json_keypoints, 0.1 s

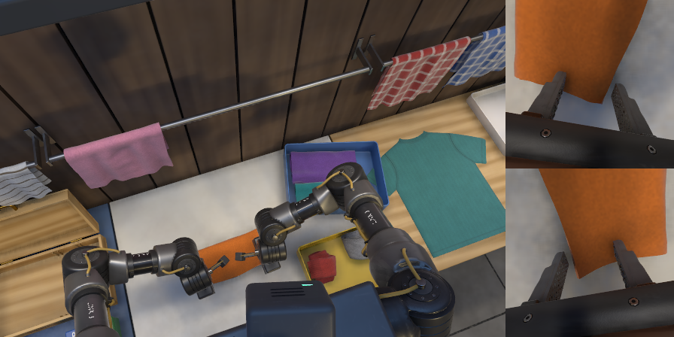R 337 -87 32, 13 5 -99, 99 7 13, 56. L 328 113 33, 13 -4 -99, -99 -8 -13, 57. Camera 109 27 1284, 39 -13 -91, -31 -95 0
{"right": {"points": [321.7, -93.2, 151.0, 299.0, -89.5, 27.2, 374.5, -84.0, 37.0]}, "left": {"points": [311.5, 117.6, 151.9, 289.6, 110.2, 28.0, 365.8, 116.0, 38.1]}}

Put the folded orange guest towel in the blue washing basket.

{"right": {"points": [321.8, -93.3, 142.6, 299.2, -89.6, 18.8, 374.7, -84.1, 28.7]}, "left": {"points": [312.0, 117.4, 143.6, 290.1, 110.0, 19.7, 366.3, 115.8, 29.8]}}
